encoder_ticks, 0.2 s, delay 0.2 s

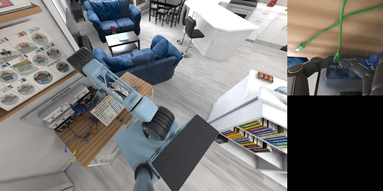R joints -16 66 -11 97 -62 -17 -31, 815 132 898, 39 18 -90, -32 95 5, 18, tips 0 -22 158, 30 123 158, 0 20 160, -30 125 156. Torso joints 760. Base. Camera -7 158 1898, 41 -35 -84, -65 -76 0
1869,2794,1923,3156,1346,1858,1701,18,0,-22,158,30,123,158,0,20,160,-30,125,156,760,0,0,2048

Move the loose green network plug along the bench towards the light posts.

1937,2763,1916,3156,1225,1901,1706,16,0,-21,158,30,125,156,0,18,160,-30,125,156,760,0,0,2048
